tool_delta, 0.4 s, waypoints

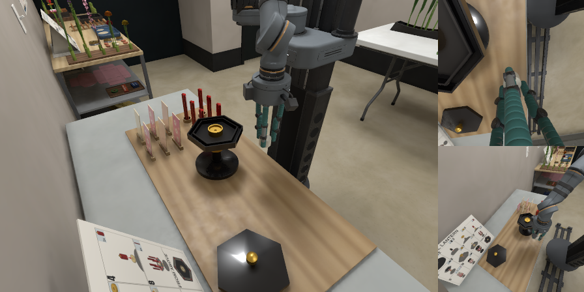R 129 458 593, 1 100 -1, 37 1 93, 35. Base. Camera 594, -2 63 77, 100 3 0

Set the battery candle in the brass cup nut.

R581480435499501475497 B500500500
